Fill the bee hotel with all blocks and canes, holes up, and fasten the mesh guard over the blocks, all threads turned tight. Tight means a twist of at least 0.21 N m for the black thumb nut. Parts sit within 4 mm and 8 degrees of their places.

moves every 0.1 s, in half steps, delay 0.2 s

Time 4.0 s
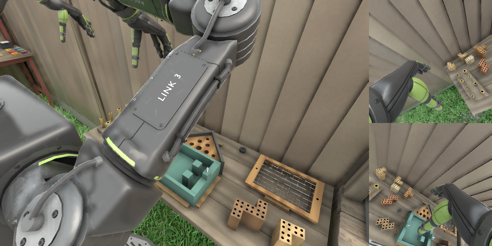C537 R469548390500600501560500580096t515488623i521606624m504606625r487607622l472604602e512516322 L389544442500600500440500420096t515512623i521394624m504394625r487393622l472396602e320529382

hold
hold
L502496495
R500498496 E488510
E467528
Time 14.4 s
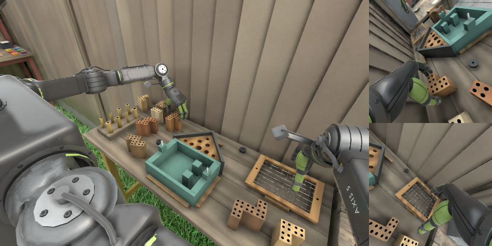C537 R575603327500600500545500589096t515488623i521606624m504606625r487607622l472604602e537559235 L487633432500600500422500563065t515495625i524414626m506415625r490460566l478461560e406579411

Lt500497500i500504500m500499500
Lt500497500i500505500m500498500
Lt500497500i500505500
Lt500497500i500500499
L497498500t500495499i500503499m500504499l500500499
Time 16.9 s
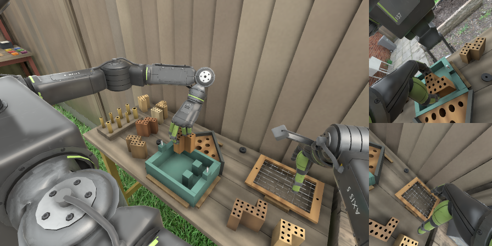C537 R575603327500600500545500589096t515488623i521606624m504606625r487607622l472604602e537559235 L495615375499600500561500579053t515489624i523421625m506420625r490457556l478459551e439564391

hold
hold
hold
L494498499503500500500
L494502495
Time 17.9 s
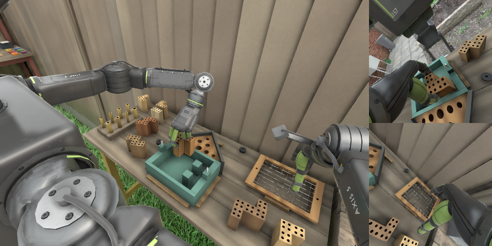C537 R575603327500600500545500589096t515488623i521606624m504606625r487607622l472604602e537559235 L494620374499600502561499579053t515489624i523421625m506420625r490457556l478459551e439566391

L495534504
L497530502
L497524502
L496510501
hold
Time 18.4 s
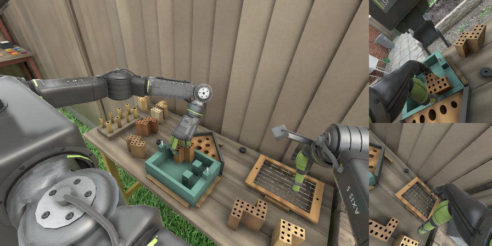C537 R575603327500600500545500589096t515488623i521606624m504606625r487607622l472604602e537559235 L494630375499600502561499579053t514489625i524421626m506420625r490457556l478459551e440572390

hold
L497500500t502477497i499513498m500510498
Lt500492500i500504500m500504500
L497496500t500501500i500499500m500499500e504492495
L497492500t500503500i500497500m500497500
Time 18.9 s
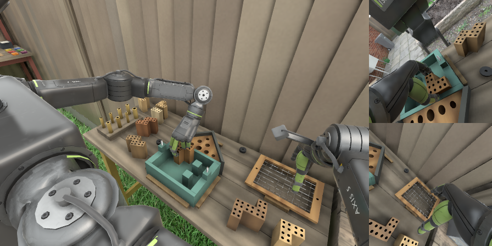C537 R575603327500600500545500589096t515488623i521606624m504606625r487607622l472604602e537559235 L494631375499600502561499580055t514490625i524420626m506420625r490457556l478459551e440572390

L497478500t500504500i500495500m500495500
L494464505500498500500t500511499i500487499m500487499r500502504l500501502
L481448529500482500500t500508500i500489500m500490500l501502506
L469442558500462500500t501505500i500494500m500494500r500502507
L453462587499444498500t501500500r500500504l500501502e423482570
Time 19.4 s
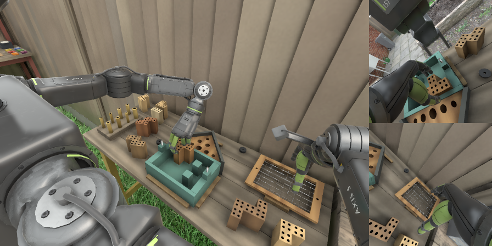C537 R575603327500600500545500589096t515488623i521606624m504606625r487607622l472604602e537559235 L492622380499600502553499585078t514500624i524407625m506407625r490459559l479460555e437568394

L444488606499432498500r500500502l500500502e405494570
L442504613497424500500r500500502l500500502e401504561
L442510610497418500500
L444512609500416500500r500500502
L444512612502416499500r500500502l501500501
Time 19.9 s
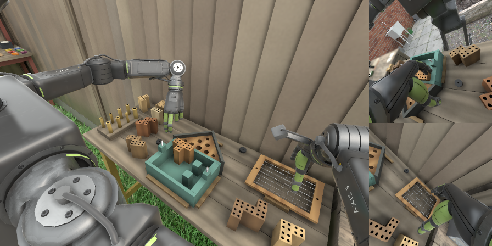C537 R575603327500600500545500589096t515488623i521606624m504606625r487607622l472604602e537559235 L480620406499600500493500600077t515499624i524408626m506407625r490459564l478461558e411567412

L444512612502420499500
L442512610499426498500r500501501e422502513
L448510601500438497500r500501501
L456508588502452499500
L469506558500470500500
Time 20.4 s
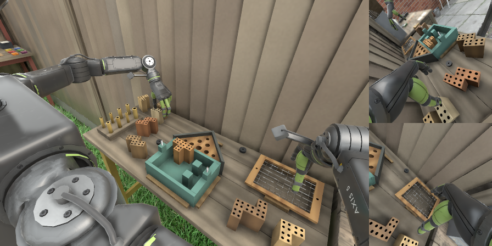C537 R575603327500600500545500589096t515488623i521606624m504606625r487607622l472604602e537559235 L465624437500600500429500570077t515499624i524408626m506407625r490460566l479461559e387569417

L482502533500484500500
L491500514
L494498502503500500500
hold
hold
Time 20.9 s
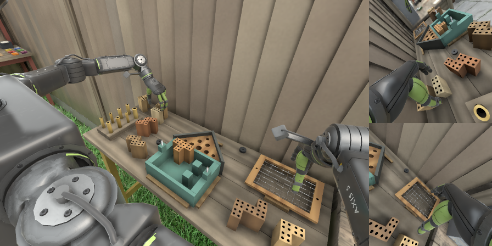C537 R575603327500600500545500589096t515488623i521606624m504606625r487607622l472604602e537559235 L461625446500600500419500558077t515499624i524408626m506407625r490460566l479461559e384569418

L499498498
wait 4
L499498498
hold
hold
hold
L496518498t500495500i500504500m500505500
L495538496
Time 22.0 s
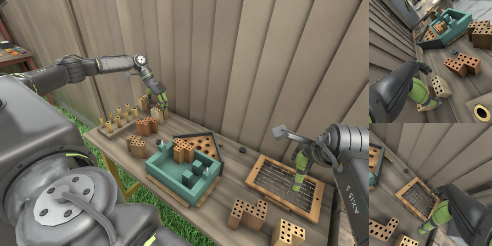C537 R575603327500600500545500589096t515488623i521606624m504606625r487607622l472604602e537559235 L461625446500600500419500558077t515499624i524408626m506407625r490460566l479461559e384569418

L495538496t500495500m500505500
L497528500t500495500i500504500m500505500
L497514500t500495500m500505500
Lt500495500i500504500m500505500
Lt500495500i500504500m500505500
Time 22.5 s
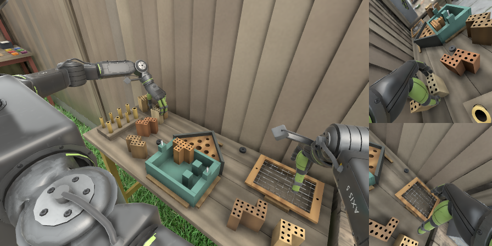C537 R575603327500600500545500589096t515488623i521606624m504606625r487607622l472604602e537559235 L461633445500600500419500559062t515492624i524414626m506415625r490460566l479461559e385574417

L497498500t500496500i500504500m500505500
Lt500501500i500504500m501500500
Li500505500
L499488498t500495500i500501500m500502500
L498472497t501482498i499505499m500508498r500499498l500500498e501484504
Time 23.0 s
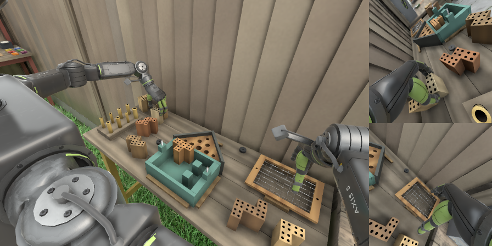C537 R575603327500600500545500589096t515488623i521606624m504606625r487607622l472604602e537559235 L461633445500600500419500558057t515490624i524418626m506418625r490460566l479461559e385574417

L499448496t502471495i499510498m499513497r500500497e496470505
L504428489t502470494i499514498m500515496l500500497e498464507
L523420463499502498500t501470494i499515498m500517496r500500497e498466504
L541424435i499516498r500500497l501499498e502466503
L556442414i499515498r500500497l501499498
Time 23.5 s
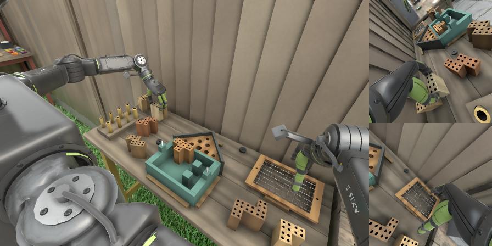C537 R575603327500600500545500589096t515488623i521606624m504606625r487607622l472604602e537559235 L462621443500600500419500559053t516487624i524419625m506419625r490460563l479461557e383566418

L563462403r500500497l501499498
L568474400
L569482399r500499497l500500498e545486497
L568488397e551482495
L567490395500502500500l500500498
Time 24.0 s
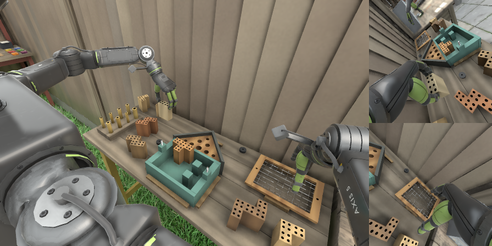C537 R575603327500600500545500589096t515488623i521606624m504606625r487607622l472604602e537559235 L479610419500600500419500559053t515488624i524420625m507419625r491460559l479460554e390561418

L566490398
L566490398r499499499l500499499
L566490398e572486476
L566490398499500498500e582482469
L566492398499502498500t502469493r500499499l500499499e580484463
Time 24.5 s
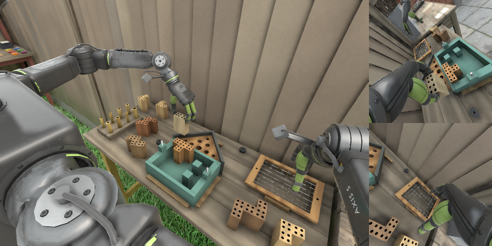C537 R575603327500600500545500589096t515488623i521606624m504606625r487607622l472604602e537559235 L500607387500600500420500560053t515488624i524420625m507419625r490458557l479459552e408557413

L563498403
L552516419
L537536443
L516536471
L501524492
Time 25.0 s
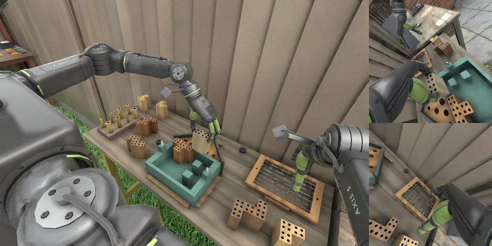C537 R575603327500600500545500589096t515488623i521606624m504606625r487607622l472604602e537559235 L516610365500600500421500561053t515487624i524420625m507419625r490458556l478458551e426557403

L496510501
hold
hold
hold
hold
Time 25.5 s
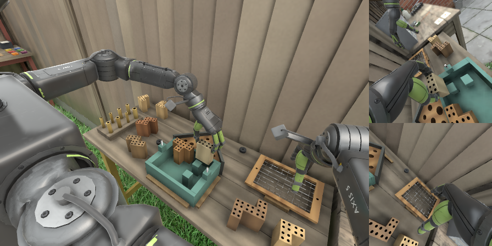C537 R575603327500600500545500589096t515488623i521606624m504606625r487607622l472604602e537559235 L517614363500600500421500561053t515487624i524420625m507419625r490458556l478458551e427559403

hold
hold
Lt503470493m499516496r500499500
hold
L496498501
hold
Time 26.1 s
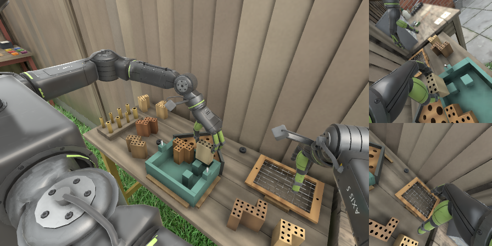C537 R575603327500600500545500589096t515488623i521606624m504606625r487607622l472604602e537559235 L517614363500600500421500561053t516487624i524419625m507419625r490457556l478458551e427559403

hold
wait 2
L497500500502500496500
L497502500504500495500
L497506500
L498508501
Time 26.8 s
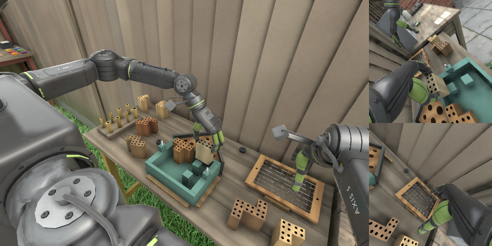C537 R575603327500600500545500589096t515488623i521606624m504606625r487607622l472604602e537559235 L517615363502600501421501561053t516487624i524419625m507419625r490457556l478458551e426559403

L497508500
L497506500
hold
hold
Lt501470494
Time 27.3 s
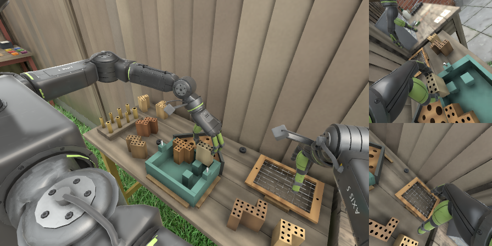C537 R575603327500600500545500589096t515488623i521606624m504606625r487607622l472604602e537559235 L517618363502600501421501561053t516487624i524419625m507419625r490457556l478458551e427561403

hold
L497504500
L499524498e508508494
L499538498
L499540498
L500536497
L500528497502500499500
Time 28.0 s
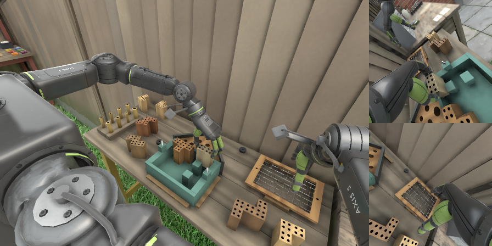C537 R575603327500600500545500589096t515488623i521606624m504606625r487607622l472604602e537558235 L517624363502600501421501561053t516488624i524420625m507419625r490457556l478458551e427564402

R497496500 L498520497
hold
hold
hold
L496498501t500481497i499509499m500510498
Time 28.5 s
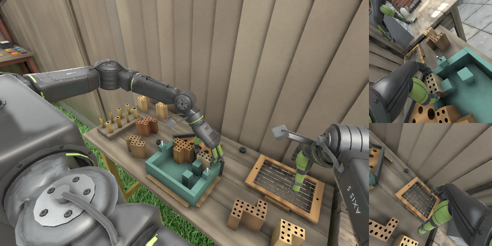C537 R575603327500600500545500589096t515488623i521606624m504606625r487607622l472604602e537558235 L518630362503600502421501561053t516488624i524420625m507419625r490457556l478458551e428567402

Lt500497500i500501500m500502500
Lt500502500i500498500m500498500
L497492500t500503500i500496500m500496500
L497480500t500508500i500492500m500492500r500501501l500501501
L495464504500498500500t500513500i500488500m500488500r500500503
L482450526500488500500t500508500i500492500m500493500r500502506l501502505
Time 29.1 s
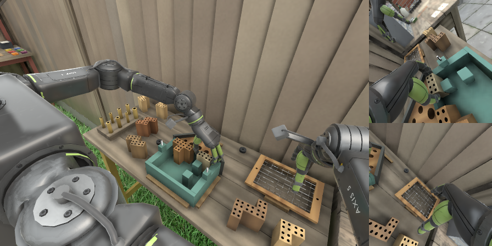C537 R575603327500600500545500589096t515488623i521606624m504606625r487607622l472604602e537558235 L518628363503600502421501561062t516492624i524415625m507415625r490457556l478458551e428566402

Re501502502 L468442554500476500500t499503500i500497500r500501504l500501503e460450530
L452456580500464500500t499499500r500503504l501502506e440448537
Re501498502 L444478596498458501500r500502504e431464534
L440494604498454501500t500499500l501501504
L443500605498452501500
